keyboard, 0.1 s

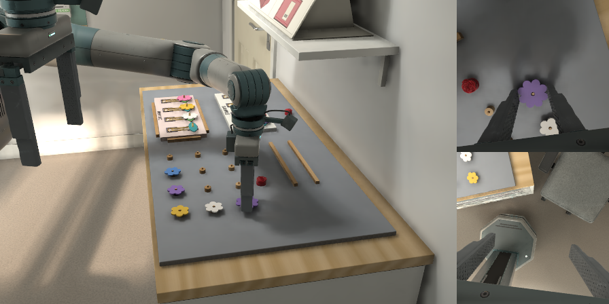R -262 305 643, 0 100 0, -15 0 -99, 128. L 39 580 891, 0 100 0, -9 0 -100, 49. Base. Camera 616, 0 46 89, 100 1 0

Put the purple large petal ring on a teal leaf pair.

L> a6 r10 w14 x4
